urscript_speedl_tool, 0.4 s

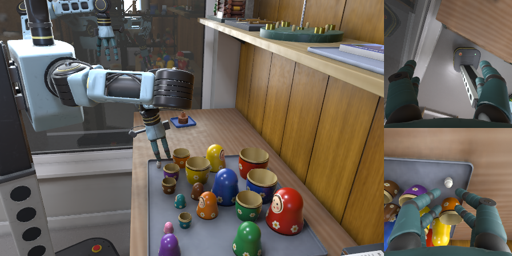R -96 525 918, 24 97 5, -20 0 98, 25, tips 19 -21 131, 19 21 131, -19 21 131, -19 -21 131. L -390 252 1353, 0 100 0, 58 0 -81, 112, tips 19 66 131, 19 -66 131, -19 -66 131, -19 66 131. Base. Camera 588, 1 41 91, 100 -2 0

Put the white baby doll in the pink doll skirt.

speedl(in_tool([0.013, 0.002, 0.062, 0.00, 0.00, 0.00]), a=5) # right
rq_move(196) # right
set_thumb([0.000, 0.000, 0.000]) # right
set_index([0.000, 0.000, 0.000]) # right
set_middle([0.000, 0.000, 0.000]) # right
set_ring([0.000, 0.000, 0.000]) # right
speedl(in_tool([0.000, 0.000, 0.000, 0.00, 0.00, 0.00]), a=5) # left
rq_move(0) # left
set_thumb([0.000, 0.000, 0.000]) # left
set_index([0.000, 0.000, 0.000]) # left
set_middle([0.000, 0.000, 0.000]) # left
set_ring([0.000, 0.000, 0.000]) # left
set_base([0.000, 0.000, 0.000])
